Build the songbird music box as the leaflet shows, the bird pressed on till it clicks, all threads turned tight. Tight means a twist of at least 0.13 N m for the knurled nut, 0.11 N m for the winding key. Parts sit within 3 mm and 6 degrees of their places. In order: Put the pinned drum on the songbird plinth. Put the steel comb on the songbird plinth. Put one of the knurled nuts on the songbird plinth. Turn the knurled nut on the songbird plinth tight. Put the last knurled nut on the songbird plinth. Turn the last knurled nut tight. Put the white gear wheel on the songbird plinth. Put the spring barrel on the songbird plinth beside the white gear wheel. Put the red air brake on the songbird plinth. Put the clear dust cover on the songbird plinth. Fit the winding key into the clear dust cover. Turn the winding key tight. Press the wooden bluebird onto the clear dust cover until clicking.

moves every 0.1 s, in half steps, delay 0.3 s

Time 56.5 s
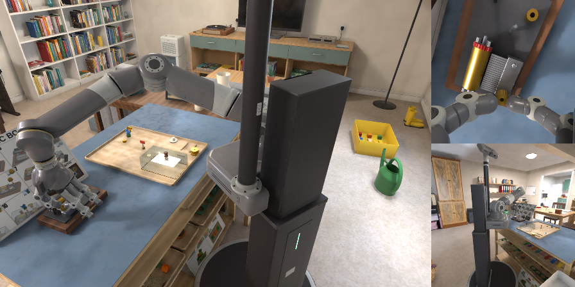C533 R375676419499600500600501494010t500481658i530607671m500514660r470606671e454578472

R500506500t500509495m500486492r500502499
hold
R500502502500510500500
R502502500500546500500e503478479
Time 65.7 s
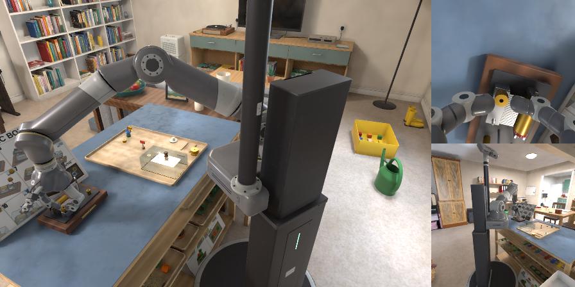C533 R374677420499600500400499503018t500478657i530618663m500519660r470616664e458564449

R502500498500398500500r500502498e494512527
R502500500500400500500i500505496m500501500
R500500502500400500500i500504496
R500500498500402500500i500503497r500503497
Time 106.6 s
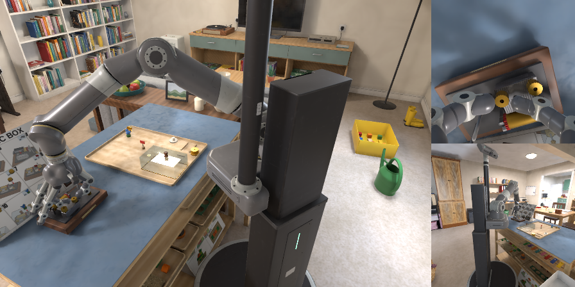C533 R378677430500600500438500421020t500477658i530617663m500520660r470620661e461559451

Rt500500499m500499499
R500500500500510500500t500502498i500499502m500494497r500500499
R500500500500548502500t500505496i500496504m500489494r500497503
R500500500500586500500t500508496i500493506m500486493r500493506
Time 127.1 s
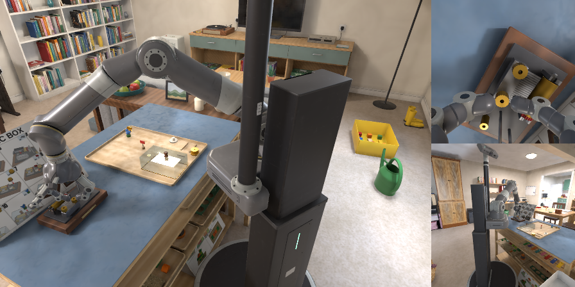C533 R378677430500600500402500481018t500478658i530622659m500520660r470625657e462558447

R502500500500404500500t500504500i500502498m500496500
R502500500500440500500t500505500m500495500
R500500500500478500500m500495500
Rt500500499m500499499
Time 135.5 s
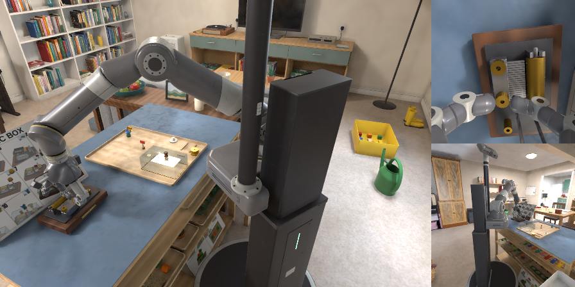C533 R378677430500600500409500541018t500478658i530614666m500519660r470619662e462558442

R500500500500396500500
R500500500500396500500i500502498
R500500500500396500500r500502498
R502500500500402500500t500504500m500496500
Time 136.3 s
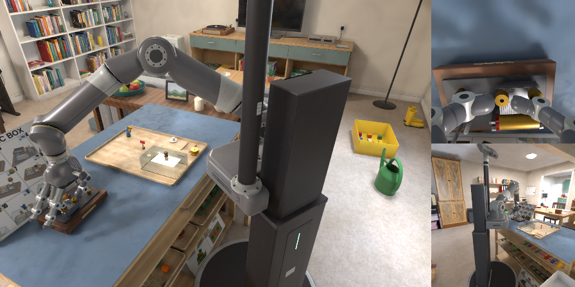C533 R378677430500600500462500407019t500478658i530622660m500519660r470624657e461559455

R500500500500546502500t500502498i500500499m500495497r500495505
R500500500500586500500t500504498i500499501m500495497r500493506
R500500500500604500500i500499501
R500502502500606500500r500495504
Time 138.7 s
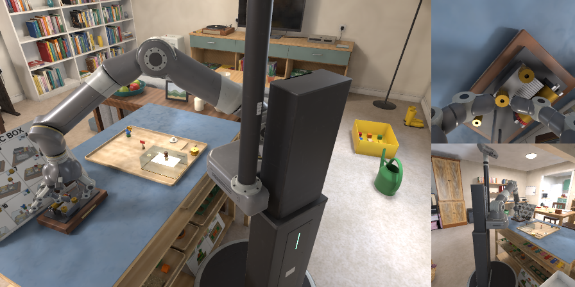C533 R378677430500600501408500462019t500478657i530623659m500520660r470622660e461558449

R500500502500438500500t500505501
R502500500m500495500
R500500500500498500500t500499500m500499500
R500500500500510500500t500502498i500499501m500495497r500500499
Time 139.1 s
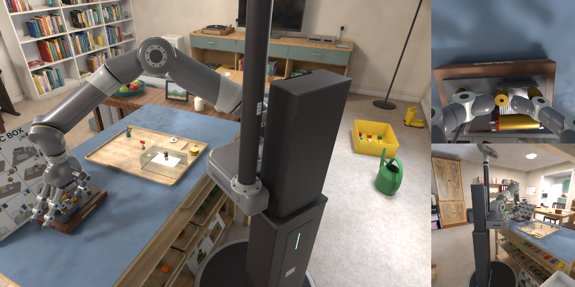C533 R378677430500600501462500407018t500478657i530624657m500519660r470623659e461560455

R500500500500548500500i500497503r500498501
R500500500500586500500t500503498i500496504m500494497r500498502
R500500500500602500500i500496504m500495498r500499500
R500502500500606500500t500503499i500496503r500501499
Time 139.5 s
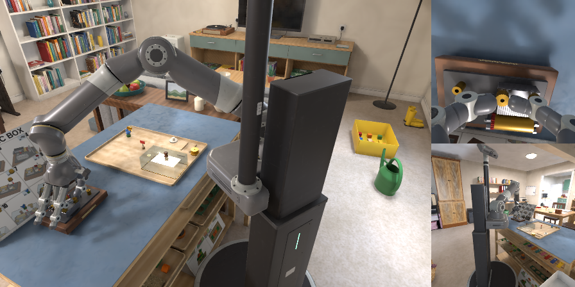C533 R378677430500600500469500405013t500480658i530624657m500516661r470623659e461560456

R500502502500606500500i500497502m500495498r500499500
R500502502500604500500t500504498i500497502m500494498e505496465
R500502502500604500500t500505498i500494505r500501499
R502502502500606502500i500492506m500492497r500502499
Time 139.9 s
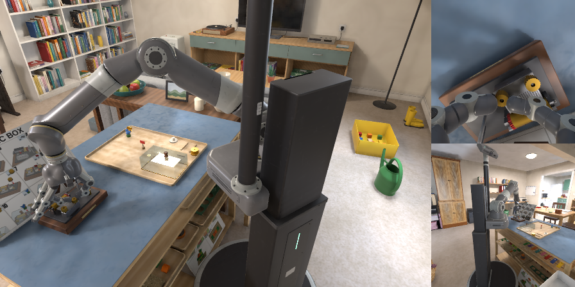C533 R378677430500600500413500450011t500481657i530619662m500514659r470616664e461559450

R502502502500604502500
R502502502500598500500i500498501m500493497r500501499
R502502500500562500500t500501499i500503498m500497499r500499501
R502502500502522500500t500499500i500505496m500501500
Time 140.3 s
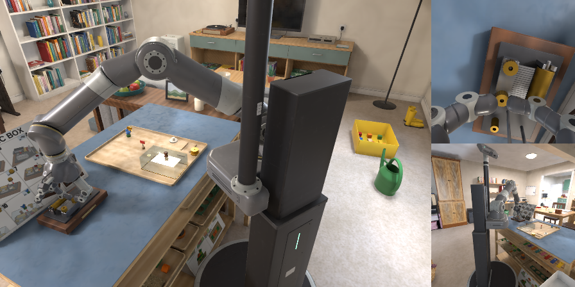C533 R378677430500600500404500528010t500481657i530614666m500515659r470612668e462558443

Rt500497500m500502500r500498502
Rt500496500m500504500r500499501
hold
Rt500498500i500501500
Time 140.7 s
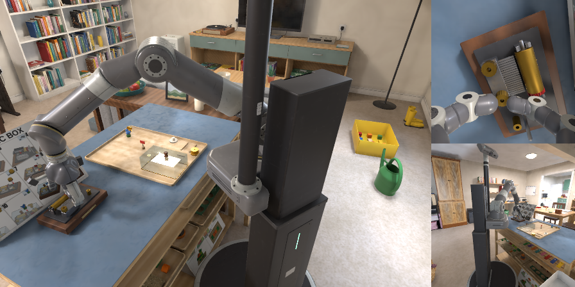C533 R378677430500600500428500570010t500481658i530613666m500515660r470613667e463558439

Ri500504497m500502500r500505496
R500498502500498500500i500506495r500509493
R500498502500490500500i500506495
R500498500498454500500i500505496r500509493
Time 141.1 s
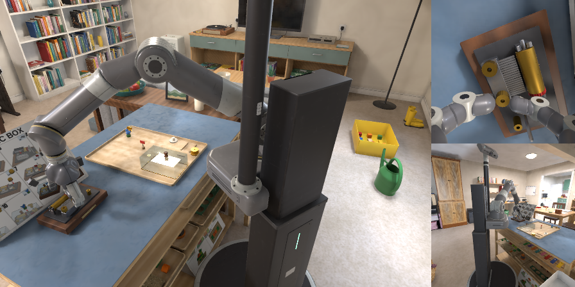C533 R378677430500600501428500569017t500478658i530615665m500518660r470611668e463558438

R500500500498414500500i500505496r500506495
R500500500500398500500i500505496
R502500498500396500500i500504496r500503497
R500500498500394500500
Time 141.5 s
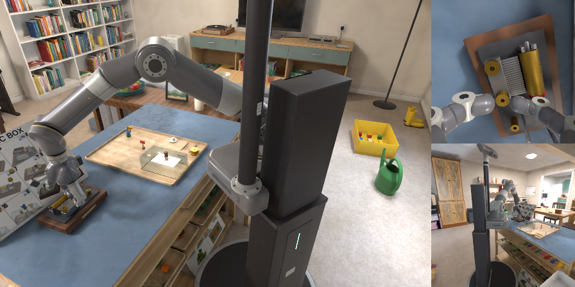C533 R378677430500600500418500557019t500477657i530619662m500519660r470620661e463558440

R500500502500394500500i500503497r500501499
R500498500500396500500i500505496
R502498500500396500500
R502500500500396500500i500504497
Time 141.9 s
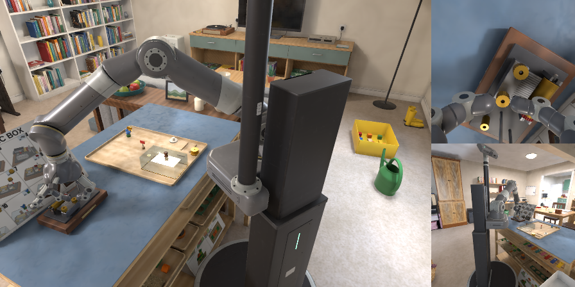C533 R378677430500600500402500481019t500477658i530621660m500520660r470624658e462558447

R500500500500404500500t500504500i500501499m500496500
R500500500502438500500t500505500
R500500500502478500500i500499501m500496500
Rt500504500m500496500
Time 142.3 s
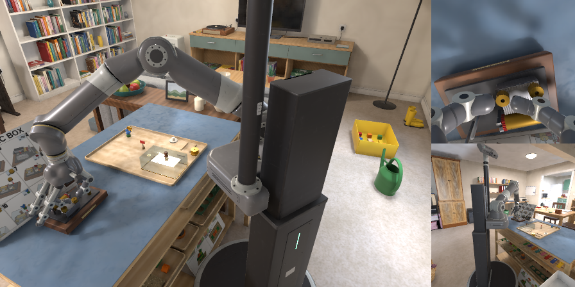C533 R378677430500600500446500416019t500477658i530625656m500520660r470625657e461559454

R500500500500510500500t500500499m500499500
R500500500500548500500t500501499i500499501m500496498r500496503
R500502500500586500500i500496503r500495504
R500502502500604500500t500503499i500495504m500495498r500494505
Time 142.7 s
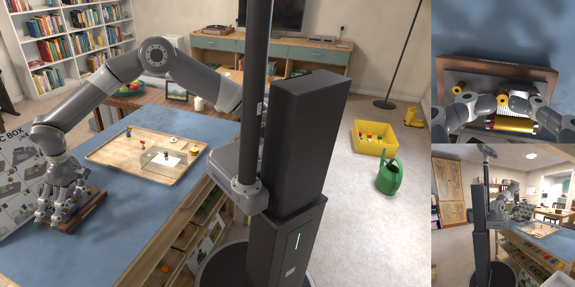C533 R378677430500600501472501404012t500481658i530624658m500516660r470625657e461560456

R500500502500606500500i500496503r500494505
R500500502500606500500i500494505r500493505
R500500502500606500500i500494505
R500500502500604502500
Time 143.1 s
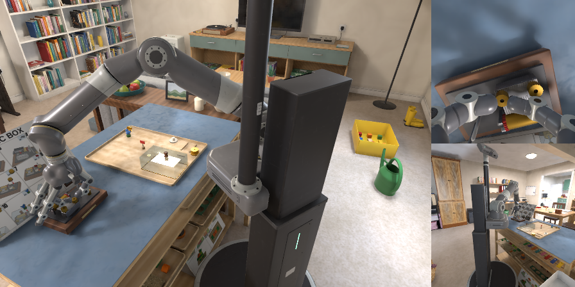C533 R378677430500600501426500433011t500481657i530621661m500515659r470620661e461559451

R502500502500604502500i500498501
R502500502500604500500i500501499
R502502502500598500500i500501499m500497499
R502502502500562500500t500501500m500499500
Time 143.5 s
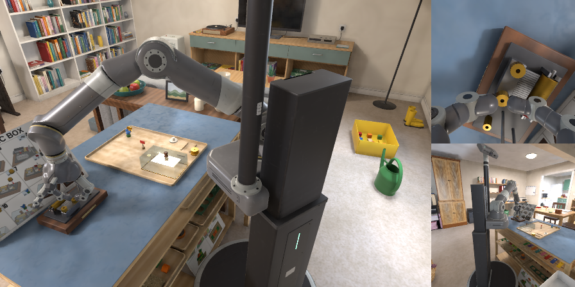C533 R378677430500600500400500508010t500481658i530615665m500515659r470613666e462558445

R502500502500522500500t500499500i500499501m500501500
Rt500497500m500502500
R502502500500490500500t500496500m500504500
R500500498500452500500t500497500
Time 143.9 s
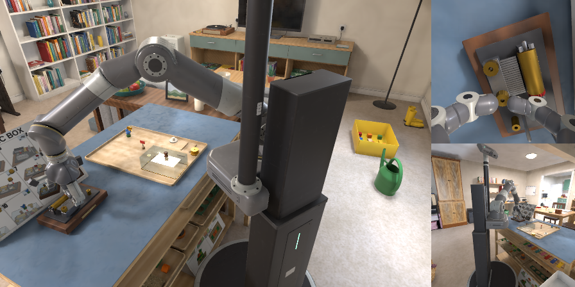C533 R378677430500600500427500568010t500482658i530615665m500515660r470613666e463558440

R500500500500412500500i500505496m500503500r500505496
R500498500500396500500i500508494r500508494
R500498500500396500500i500509493r500508494
R500500498500396500500i500506495r500506495
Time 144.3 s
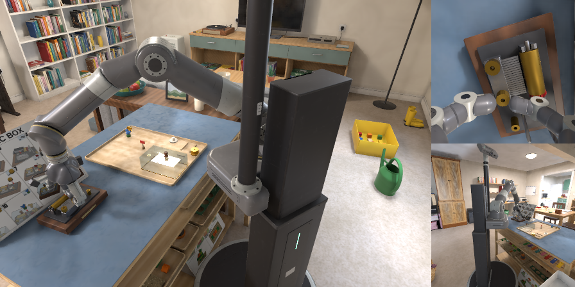C533 R378677430500600500418500558016t500478658i530614666m500518660r470613666e462558441

R500500500500394500500i500503497r500505497
R500500500500394500500i500502498
R500500500500396500500e497506523
R502500500500396498500i500504496
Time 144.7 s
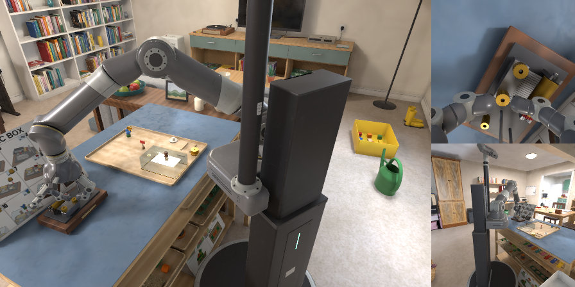C533 R378677430500600500402500481018t500478657i530623659m500520660r470621660e462558448

R502500500500402498500t500504500i500503497m500496500
R500500500500440500500t500505500
R500500500500480500500m500496500
Rt500504500m500495500
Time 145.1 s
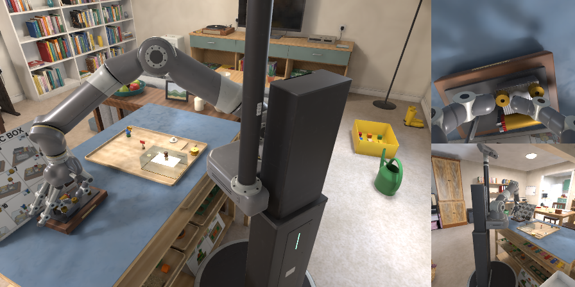C533 R378677430500600500446500416019t500478658i530622660m500520660r470624657e461559453

R500500500500510500500t500500499m500498499
R500500500500548500500t500502498i500501499m500495497r500496503
R500500500500586500500t500503498i500499500m500494497r500494505
R500500500500602500500i500499501m500495498r500494505
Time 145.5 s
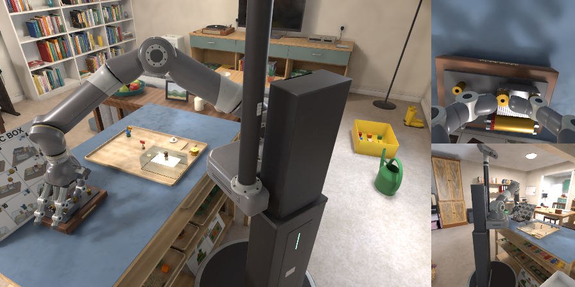C533 R378677430500600500471500404012t500481658i530621660m500517660r470624657e461560456

R500500502500604500500r500495504
R500500502500606500500t500504498i500500499m500495498r500494505
R500500502500606500500i500499501m500494498r500493505
R500500502500606502500t500505498i500497502m500493497r500493505
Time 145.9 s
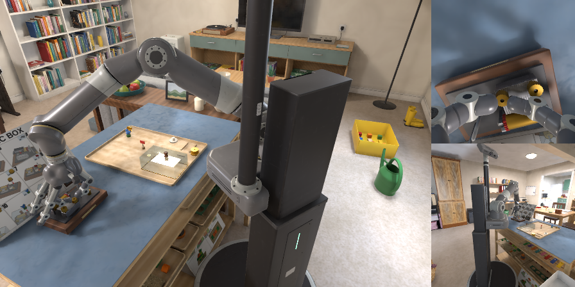C533 R378677430500600500426500433010t500481658i530617664m500515659r470619661e461559452

R502500502502604502500i500493505m500492497r500493505
R502500502502604500500t500506497i500496503m500491496r500493504
R502502502500598500500t500504498m500493497r500496503
R502502502500562500500t500501499i500507495m500497499r500501499
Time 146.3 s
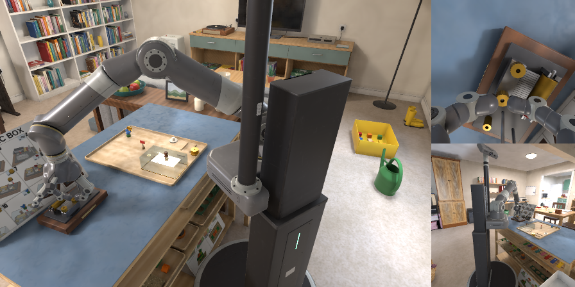C533 R378677430500600500400500508010t500481658i530618663m500515659r470612666e462558445

R502502502500522500500t500499500i500507495m500501500r500505497
Rt500498500m500502500
Rt500496500m500504500
R500500500
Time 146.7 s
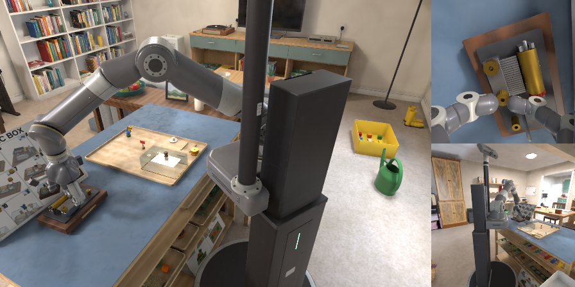C533 R378677430500600500427500568011t500482658i530611668m500516660r470607670e463558440

R500498500500500500500
R500498500t500499500i500504496r500507495
R500498500500498500500i500506495m500501500r500510493
R500498500500490500500r500510492
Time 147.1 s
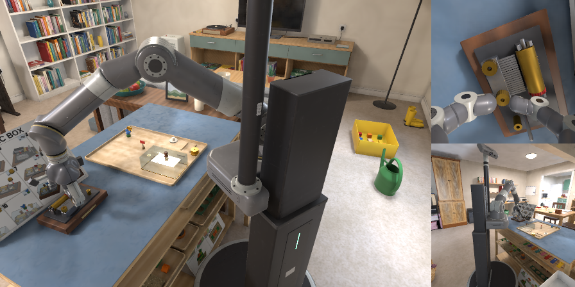C533 R378677430500600500428500569016t500479658i530616665m500518660r470611667e463558439

R500498500500458500500i500505496r500507494
R500498500500424500500i500505495r500503497
R500500500500408500500r500505496
R500500498500404500500i500504497
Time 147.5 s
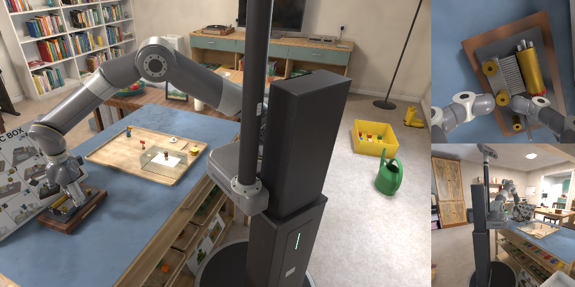C533 R378677430500600500426500567019t500478658i530619662m500520660r470621661e463558440

R500500498500404500500i500503497
R500500500500404500500i500505496
R500500500500406498500
R500498500500406498500
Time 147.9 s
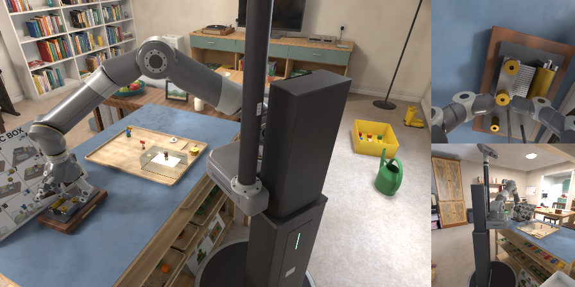C533 R378677430500600501400500508019t500477658i530620661m500520660r470623659e462558445

R500498500500406500500
R502500500500412500500
R502500500500446500500
R500500500500482500500
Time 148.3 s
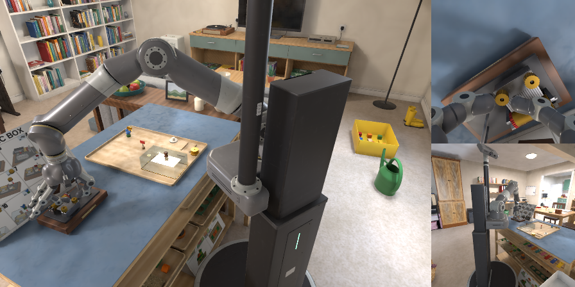C533 R378677430500600500421500439019t500477658i530625657m500520660r470624657e461559451

R500500500
Rt500504500m500496500
Rt500505500m500495500
Rt500505500
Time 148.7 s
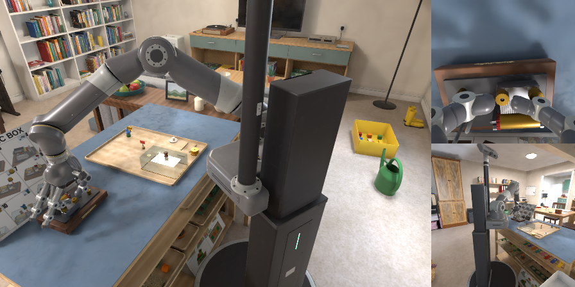C533 R378677430500600501453500412019t500477658i530625657m500520660r470624657e461559455

Rt500504500m500495500
Rt500499500m500495500
Rt500501498m500497498
Rt500506496i500495504m500489494r500497503
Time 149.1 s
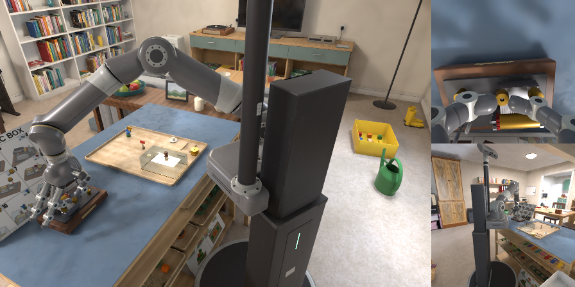C533 R378677430500600501453500412012t500481658i530625657m500516660r470624657e461559455

Rt500512493i500493506m500483489r500493506
R502500502500508500500t500513492i500493506m500480487r500493506
R500500502500546500500t500514492i500492506m500479487r500492506
R500500502500586500500t500514492i500492506m500478487r500492506
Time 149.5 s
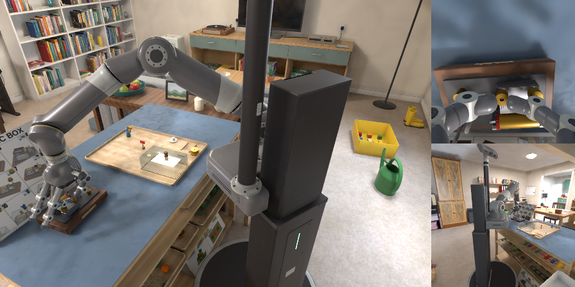C533 R378677430500600501453500412011t500481658i530624657m500515660r470624657e461559454

R500500502500604500500i500492506r500492506
R500500502500608500500i500492505r500492505
R500500502500608500500i500492505r500492505
R502500500500600502500i500492505m500478486r500493504e505494465
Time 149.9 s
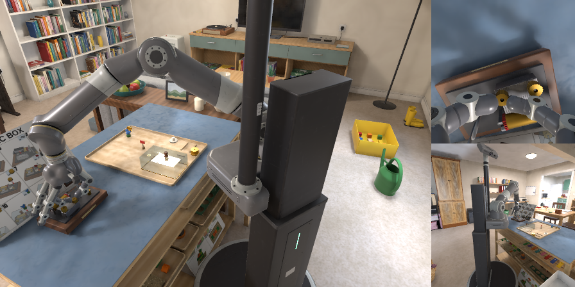C533 R378677430500600501426501433010t500481658i530615665m500515660r470615665e461559452

R500502502500562502500i500492505r500492504
R500502500500522500500i500493504r500493504
R500500500500504500500
Rr500495502
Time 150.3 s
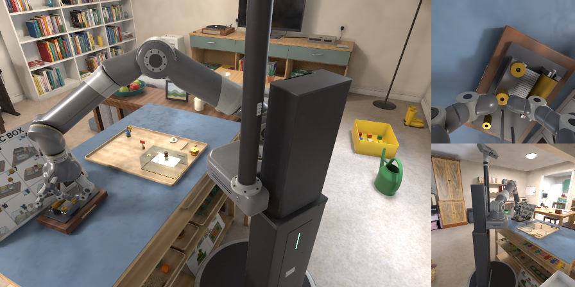C533 R378677430500600500400500506011t500481659i530606671m500515661r470606671e462558445

R502500500500504500500
R502500500500532500500i500498501
R502500502500556500500r500498501
R502500500500540500500
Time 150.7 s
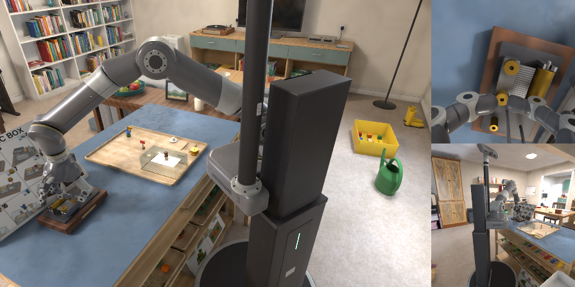C533 R378677430500600500401500516010t500481659i530599675m500515661r470599675e462558444

R500500500500516500500
hold
hold
R500502500500500500500t500510494m500483490
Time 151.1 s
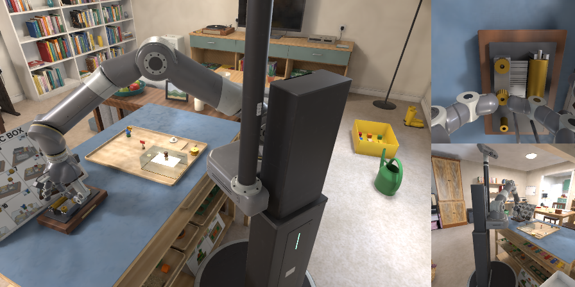C533 R378677430500600500409500542010t500482658i530598676m500515661r470595676e462558442

R500502500500498500500t500504498m500494497
Rt500499500m500501500
R500502500500500500500t500498500m500502500
Rt500496500m500504500
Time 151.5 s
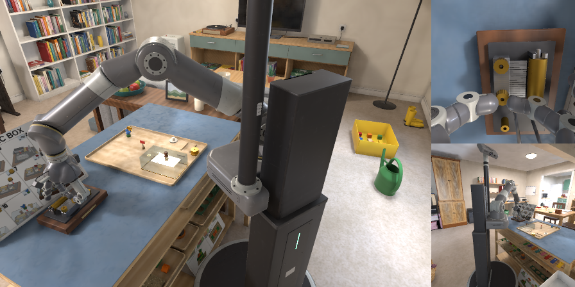C533 R378677430500600500410500543010t500482659i530597676m500515661r470595676e462558442

Rt500495500m500505500
Rt500495500i500513492m500506500r500515492
Ri500520487m500504500r500517491
Rt500499500i500520487r500521487
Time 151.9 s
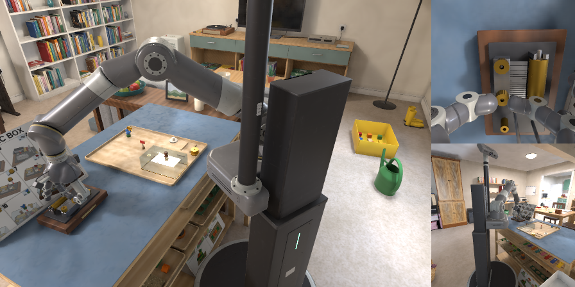C533 R378677430501600500409500542013t500480658i530597676m500516660r470595676e462558442

R502492500i500515489r500516489
R502462500i500510492r500513490
R500436500r500509493
R500450500i500504497
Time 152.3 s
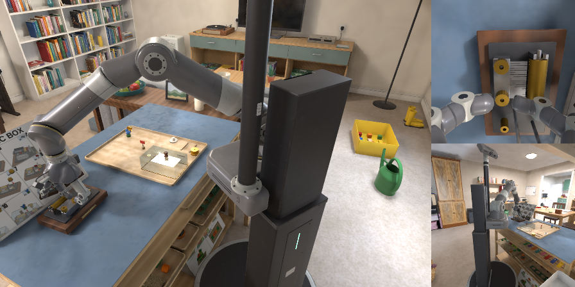C533 R378677430501600500409500542022t500476658i530614665m500522661r470610668e462558442

R502484500500498500500t500500499i500502498
R500502500
Rr500501499
Rt500500501i500504496
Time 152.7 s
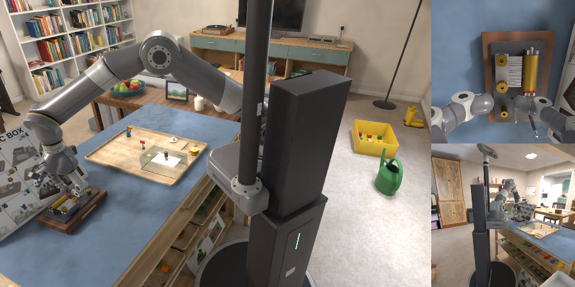C533 R378667430500600500409500542023t500476658i530624658m500522661r470624658e465554442

Rt500492508i500505496m500508507
Rt500473519m500529518
Rt500447520i500504496m500547519
Rt500441512i500501499m500554511
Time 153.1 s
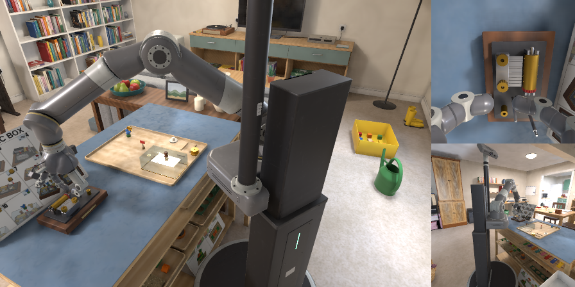C533 R378667430500600500409500541022t500476658i530620661m500522661r470624658e465554442

Rt500457502m500538502
Rt500477497m500524497
Rt500489497m500512498
Rt500494498
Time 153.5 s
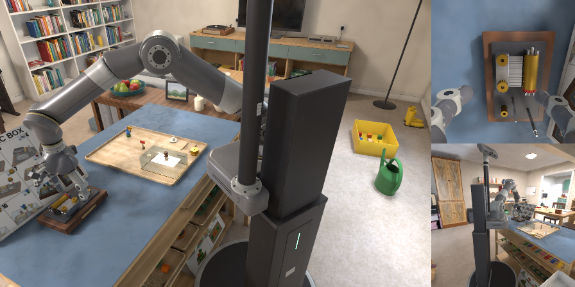C533 R378668430500600500409500541108t500434680i530624657m500565681r470623658e465554442

R503496504500504500500t500501499m500496500
R513476524501514504500t500510499m500488500
R529458548501528510500t500510499
R544464571501538518500t500510499m500491499
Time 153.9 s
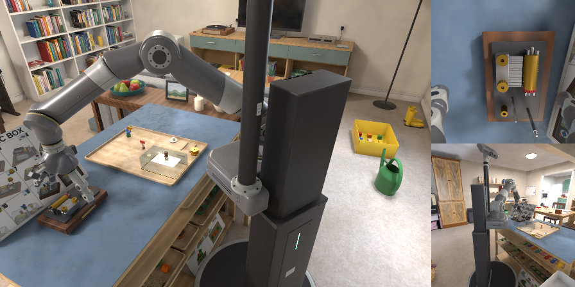C533 R378668430500600500409500541152t500409677i530625657m500590678r470623658e465554442

R552482582497544525500t500508499m500490499
R557494593494550531500t500508500m500489500
R562498600491558536500t500507500m500489500
R565502604487564534500t500507500m500488500
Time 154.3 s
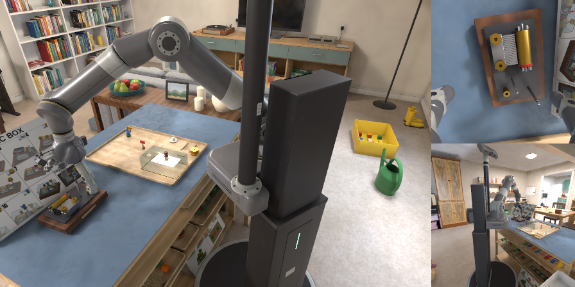C533 R384661440492600501419493558135t500419676i530624657m500577679r470623658e474543445

R565508606483568527500t500507500m500489500
R561512607482570517500t500507500m500488500
R559512605483570508500t500508500m500488500
R559510603482572504500t500509500m500488500
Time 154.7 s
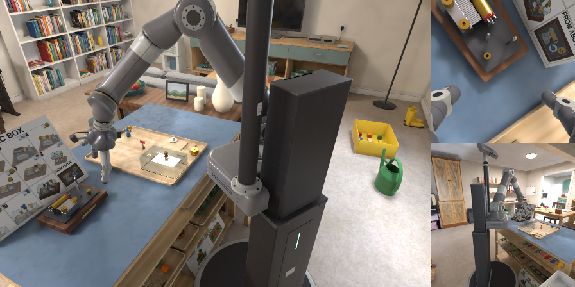C533 R396661461469595503454482587113t500428676i530624657m500564678r470623658e491530451

R558510599480572503500t500509500m500488500
R556510601480572503500t500509500m500488500
R556512601482572504500t500509500m500488500
R558512601486572504500t500510500m500488500
